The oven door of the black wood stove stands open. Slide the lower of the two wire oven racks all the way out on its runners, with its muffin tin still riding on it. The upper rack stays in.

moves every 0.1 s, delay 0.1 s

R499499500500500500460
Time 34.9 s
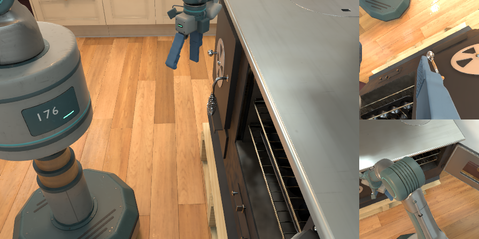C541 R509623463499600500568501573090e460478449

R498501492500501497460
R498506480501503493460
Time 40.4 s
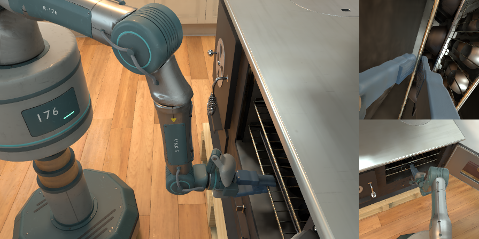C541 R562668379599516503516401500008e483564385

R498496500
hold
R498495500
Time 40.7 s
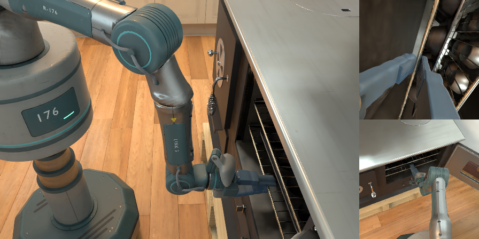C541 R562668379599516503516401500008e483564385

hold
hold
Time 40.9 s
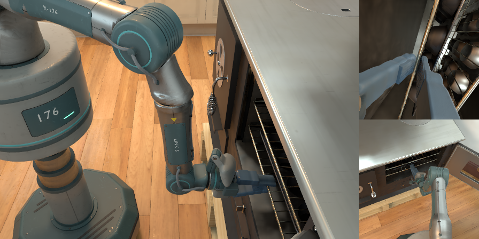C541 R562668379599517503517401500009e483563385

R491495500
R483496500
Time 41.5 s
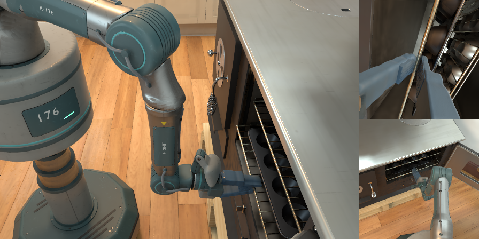C541 R548667379599516504516401501009e480562379

R443498497
R441498497
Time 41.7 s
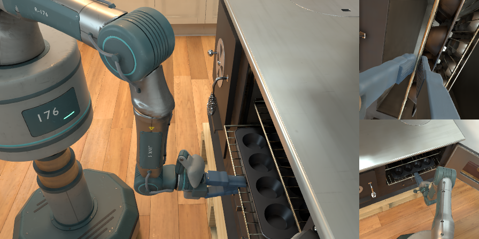C541 R537667378599516504516401500008e477562373

R441498497
R443498497
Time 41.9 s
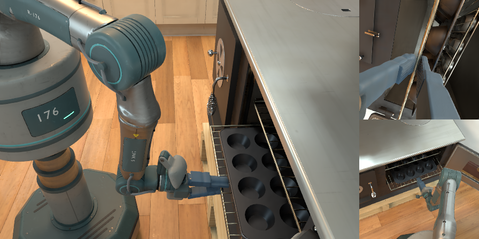C541 R525667378599516504516401501008e472564367

R448498498
R454498498
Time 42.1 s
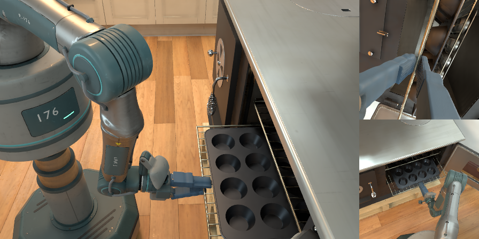C541 R517667378599516504516401500008e469564364

R461498498
R466499498500501501500
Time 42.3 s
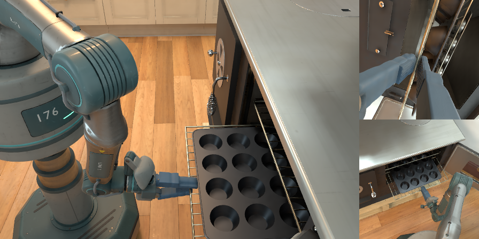C541 R508667378599516504516401500008e464566358

R473499498
R479499498
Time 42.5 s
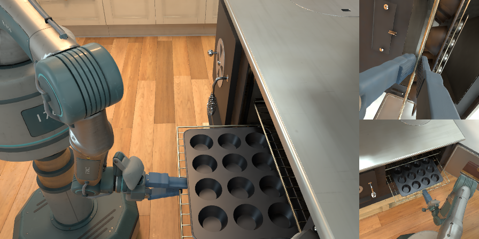C541 R501667377599516504516401500008e457568351

R484499499
R488499499
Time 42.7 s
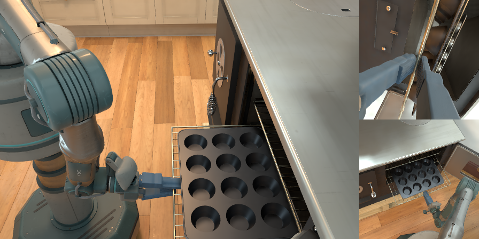C541 R498667377599516504516401500008e454569349

R492499499
hold
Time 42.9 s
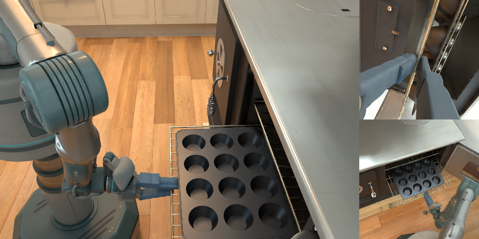C541 R497667377599516504516401500008e453569349

hold
hold
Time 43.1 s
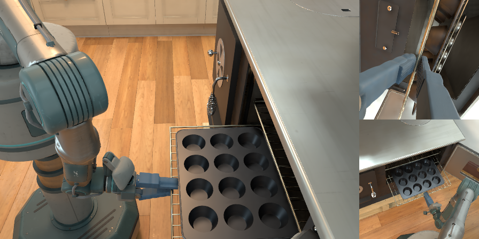C541 R497667377599515503515401500008e453569349

R495497500500500502523
R494496500
R490495499
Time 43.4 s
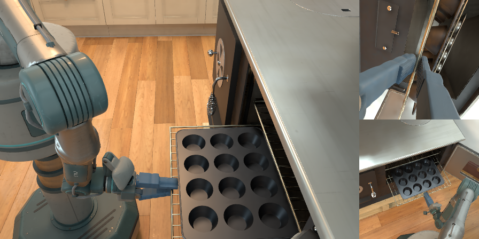C541 R497667377599515503515401500010e453569349

R488497499
R478496499
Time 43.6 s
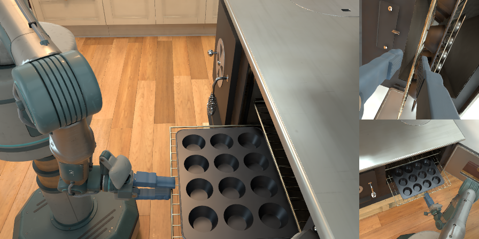C541 R495666377599517503517401500032e451567347

R467496500
R461495499
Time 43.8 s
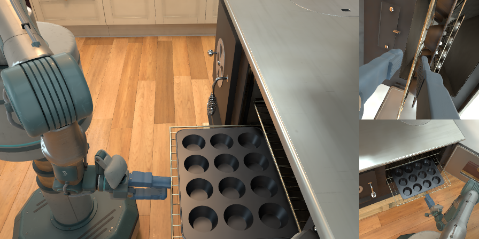C541 R491665377598517503517401500032e447567344

R461496499
R469496499
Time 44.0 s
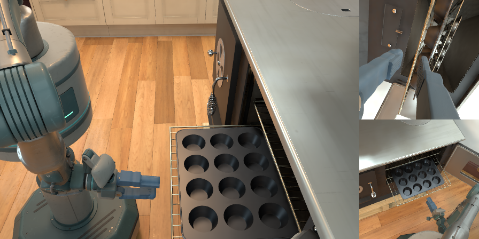C541 R483664376598517503517401500032e438568339

R477497500
R489498501
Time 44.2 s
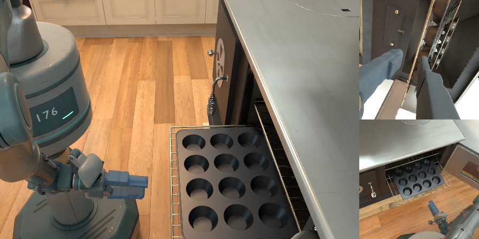C541 R475663376599517503517401500032e425569333

hold
hold
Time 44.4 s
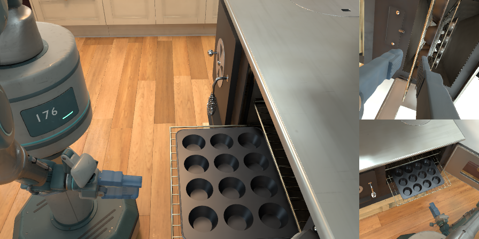C541 R473663376599517503517401500032e423569333

R500499501
hold
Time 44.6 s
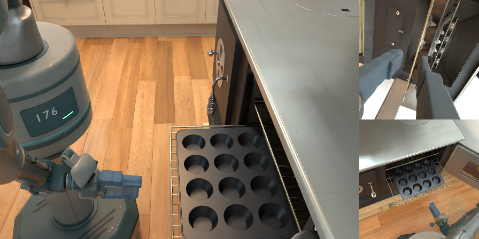C541 R473663376598517503517401500032e423569333

hold
hold
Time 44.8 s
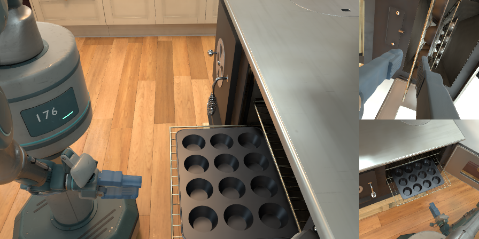C541 R473663376598517503517401500032e423569333

hold
hold
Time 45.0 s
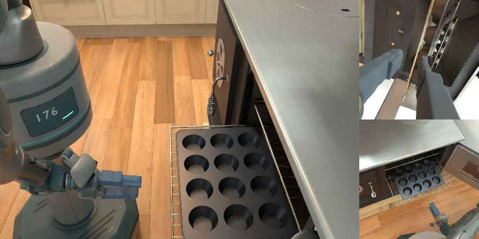C541 R473663376598517503517401500032e423569333

hold
hold
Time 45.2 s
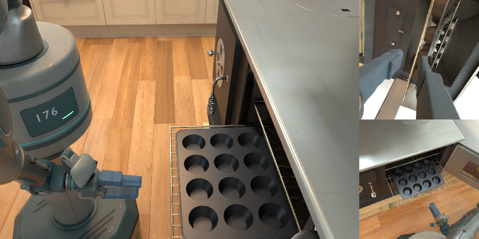C541 R473663376598517503517401500032e423569333

hold
hold
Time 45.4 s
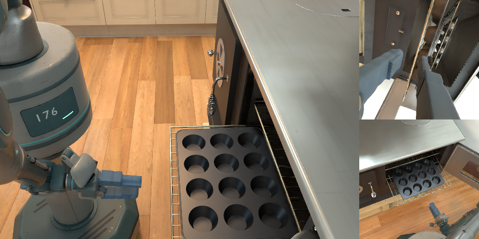C541 R473663376598517503517401500032e423569333

hold
hold
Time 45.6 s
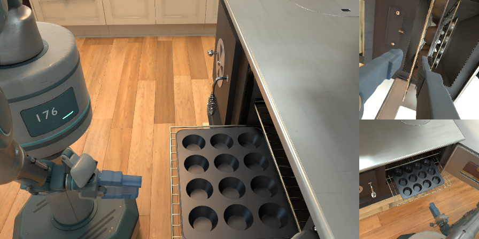C541 R473663376598517503517401500032e423569333

done
